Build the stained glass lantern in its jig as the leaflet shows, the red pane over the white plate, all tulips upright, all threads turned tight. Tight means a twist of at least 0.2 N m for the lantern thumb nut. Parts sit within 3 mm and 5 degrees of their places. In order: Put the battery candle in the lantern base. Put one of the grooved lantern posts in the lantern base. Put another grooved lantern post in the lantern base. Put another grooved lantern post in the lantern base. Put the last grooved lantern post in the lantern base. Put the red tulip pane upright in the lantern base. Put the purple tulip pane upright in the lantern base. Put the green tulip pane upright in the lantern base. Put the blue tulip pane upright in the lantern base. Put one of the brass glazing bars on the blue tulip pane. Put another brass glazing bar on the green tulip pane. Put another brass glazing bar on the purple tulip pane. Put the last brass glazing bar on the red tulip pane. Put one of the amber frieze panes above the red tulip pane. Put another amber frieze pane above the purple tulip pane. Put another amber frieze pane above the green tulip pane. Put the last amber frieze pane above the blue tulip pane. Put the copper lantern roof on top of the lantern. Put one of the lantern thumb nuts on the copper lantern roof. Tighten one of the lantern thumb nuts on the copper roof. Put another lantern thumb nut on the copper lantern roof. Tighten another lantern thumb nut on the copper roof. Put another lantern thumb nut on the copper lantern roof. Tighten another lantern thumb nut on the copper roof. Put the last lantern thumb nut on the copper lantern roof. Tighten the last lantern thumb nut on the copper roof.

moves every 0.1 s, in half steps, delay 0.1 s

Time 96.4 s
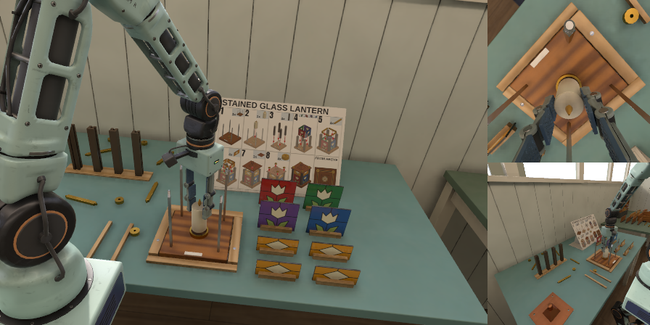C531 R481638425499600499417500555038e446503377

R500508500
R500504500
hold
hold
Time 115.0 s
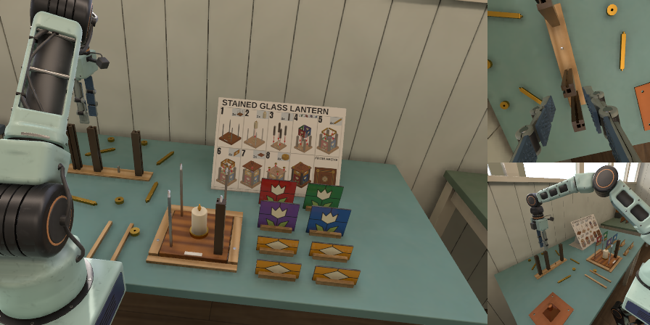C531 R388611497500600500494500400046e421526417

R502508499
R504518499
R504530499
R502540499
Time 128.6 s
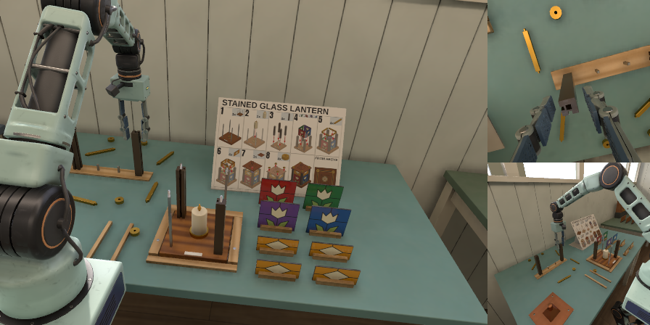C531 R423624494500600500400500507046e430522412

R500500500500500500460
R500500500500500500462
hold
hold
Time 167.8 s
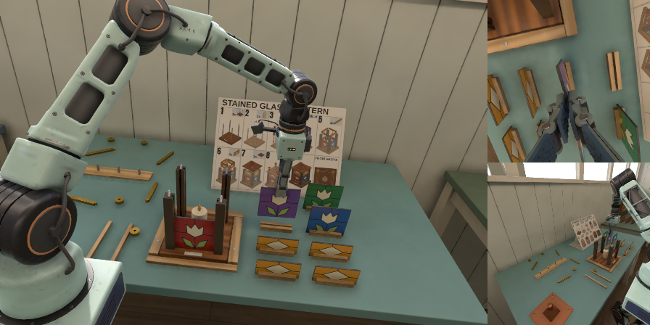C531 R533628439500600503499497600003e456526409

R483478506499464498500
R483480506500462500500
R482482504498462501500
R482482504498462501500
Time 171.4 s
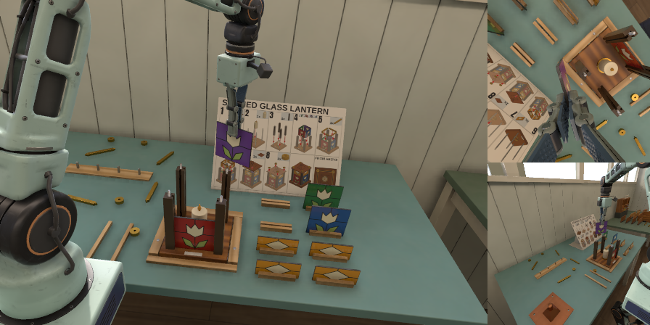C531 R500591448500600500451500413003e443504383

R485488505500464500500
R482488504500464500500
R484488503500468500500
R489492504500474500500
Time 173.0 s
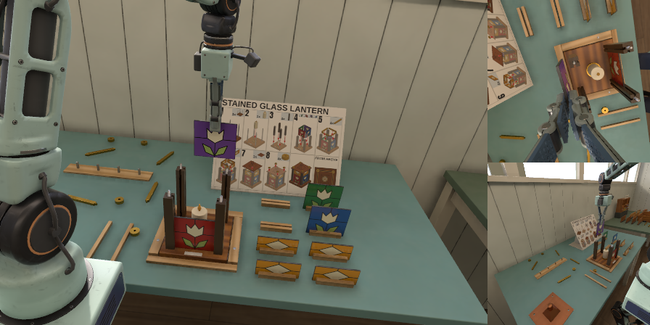C531 R487588444500600499494499400003e438501375

R474514479
R485518488
R494522496
R497520499
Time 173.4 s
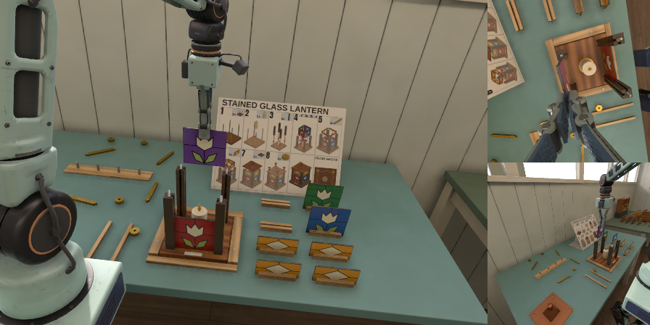C531 R482592440500600499494499400003e435499370

R500516500
R501510502
hold
hold
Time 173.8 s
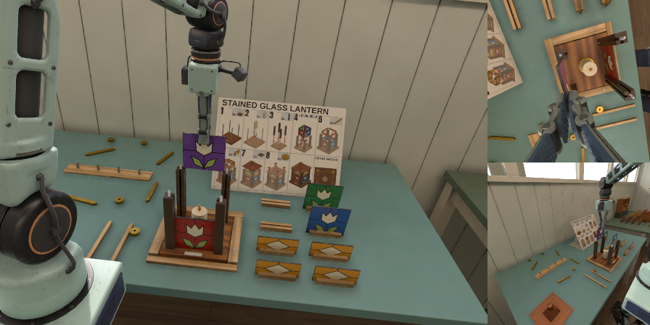C531 R482595441500600499494499400003e436499370

R499500498
hold
hold
R502500499
hold
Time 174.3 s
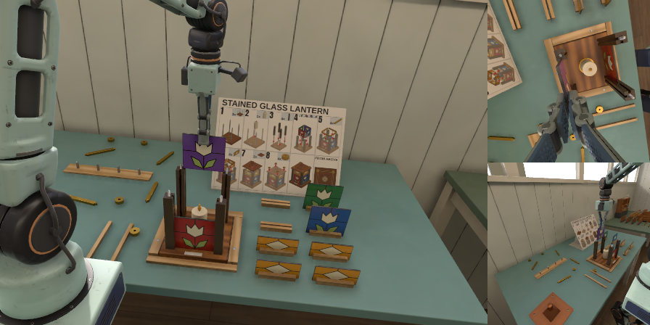C531 R482595440500600499494499400003e436499370

R502504499
R500506500
R500506500
R500504500
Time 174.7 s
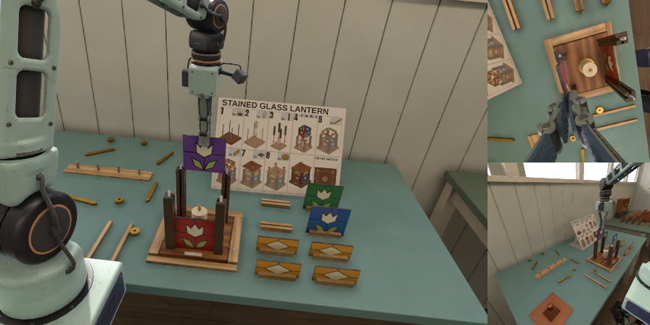C531 R482596440500600499494499400003e436499371

hold
hold
hold
R500510500
R500524500
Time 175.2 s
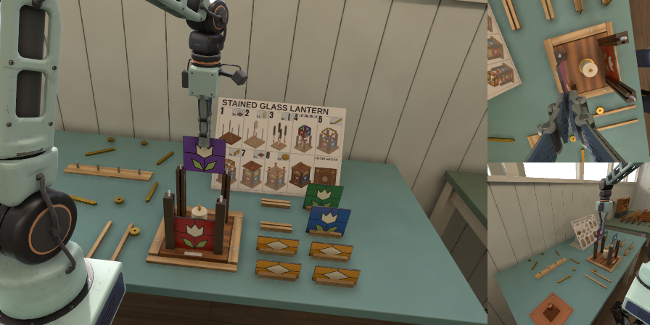C531 R482596440500600499494499400003e436499371

R500546500
R500562500
R500572500
R500574500
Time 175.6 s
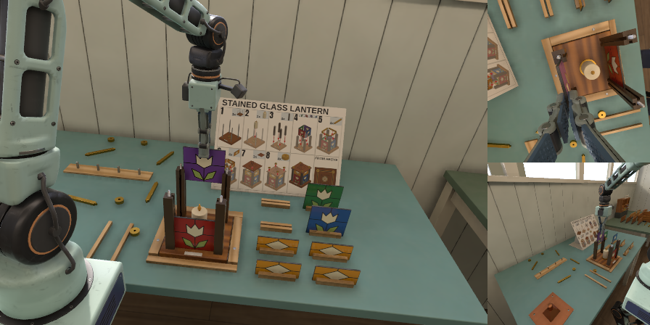C531 R482606440500600499494499400003e437500374

R498574501
R498574501e507514538
R500572500
R500566500
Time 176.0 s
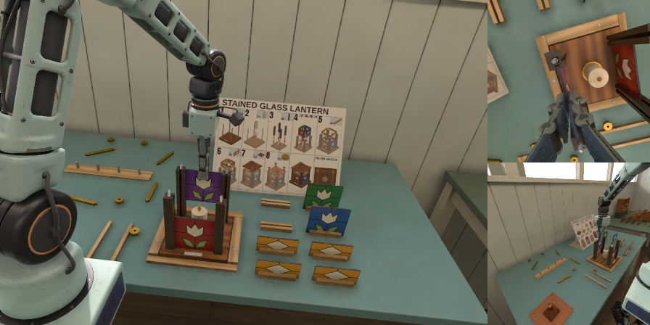C531 R482623440500600499494499400003e440503382

R502550499
R500536500
R498518501
R500510500
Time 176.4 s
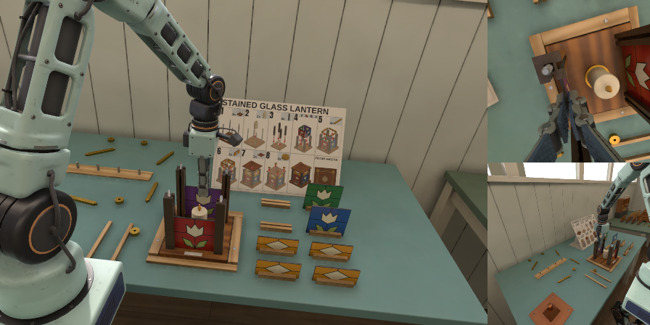C531 R482635440500600499494499400003e442506388

hold
hold
R500504500500500500516
hold
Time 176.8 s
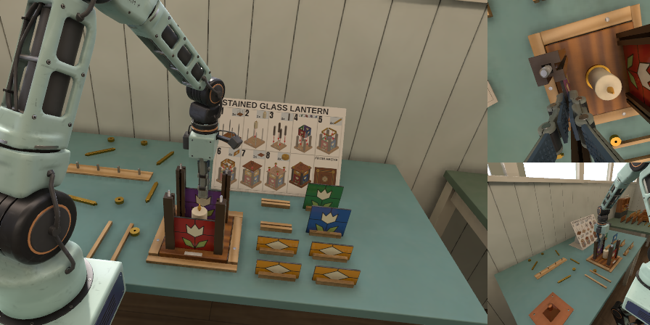C531 R482636440500600499494499400003e443507389

hold
hold
hold
hold
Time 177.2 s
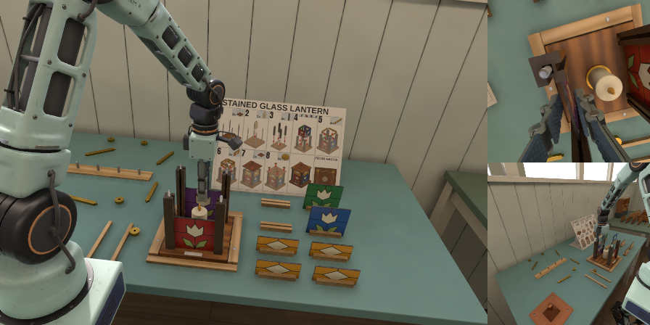C531 R482636440500600499494499400022e443507389

R500490500
R500480500
R500464500
R502450499
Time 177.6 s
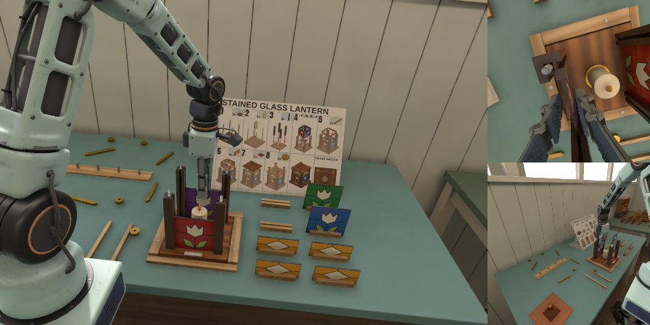C531 R482633440500600499494499400022e442506388

R507432502
R516422503499500498520
R532422506499500496500
R546426510499500496500
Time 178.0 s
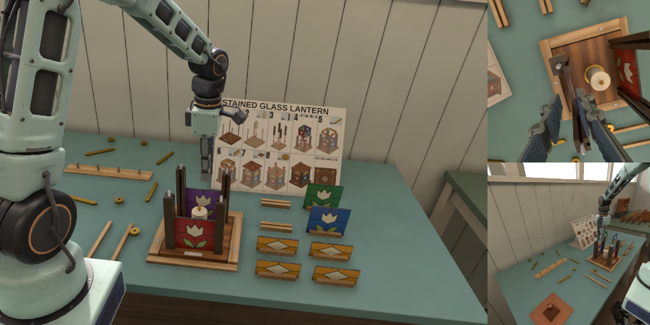C531 R484618441501600500494500400028e440503381

R564436514499500496500
R576452518498500494500
R586476521499500492500
R593494525499500490500
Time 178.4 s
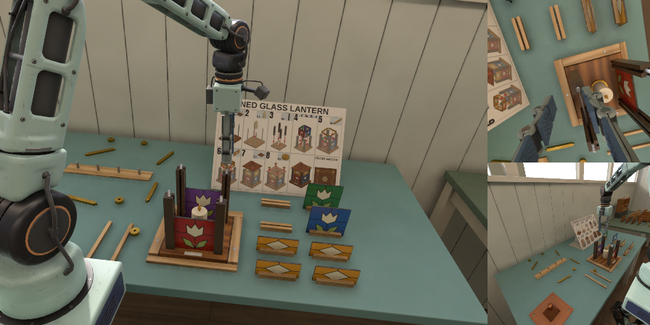C531 R499605444505600499494499400042e442503381

R597510524499500490500
R596524522501500489500
R596532522501500489500
R596536522501500489500e544546548
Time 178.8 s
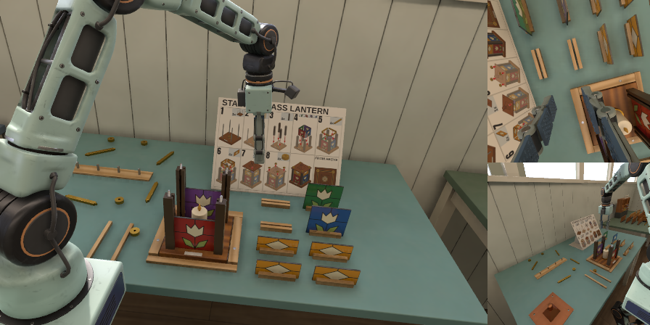C531 R520608449511599498494499400042e451510391

R597538524501500489500e545550546
R595538524501500489500e550554540
R595536522502500489500e552556535
R595538524502500489500e553562530
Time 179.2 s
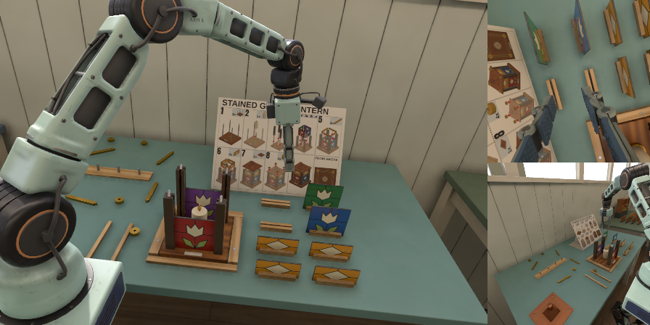C531 R541616454518598497493498400042e462521401

R593536525502500489500e554566528
R591536524501500491500e555574525
R579530519501500491500
R567526515501500491500
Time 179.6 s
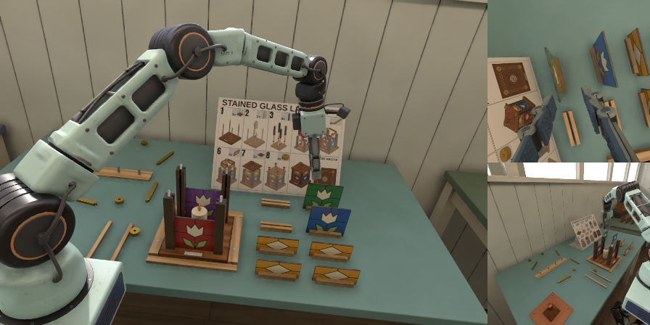C531 R561624459523597497493499400042e475537407

R544518512
R530512507501498496500
R514504504
R503500501501500497500
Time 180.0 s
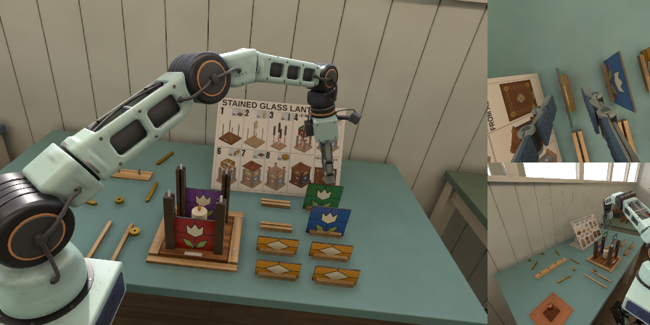C531 R570627461527596497494499400042e482549409

hold
hold
R501508504502500499500
R501516510504500501500
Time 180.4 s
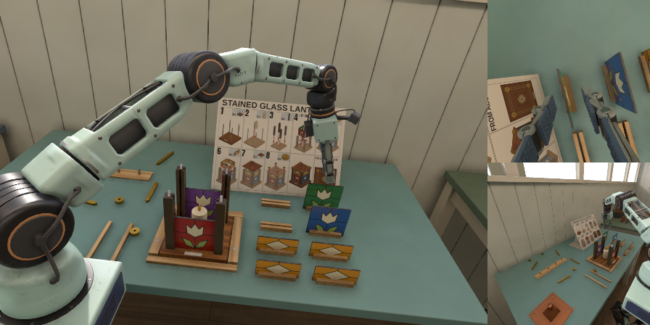C531 R570627461528596498493500400042e482548409

R499530511504500501500
R499538511504500501500
R499542509
R501540502
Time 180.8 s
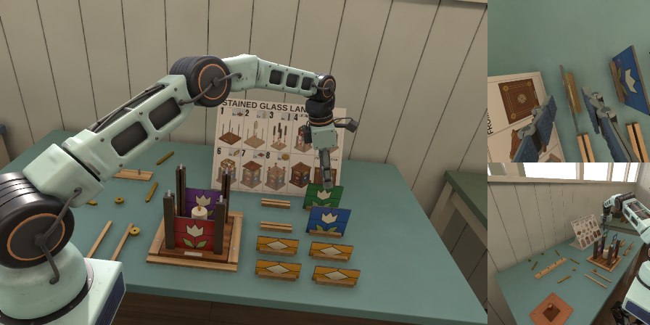C531 R570634464527596501493503400042e483550410

R500532500
R500520500
R500506500
R500502500
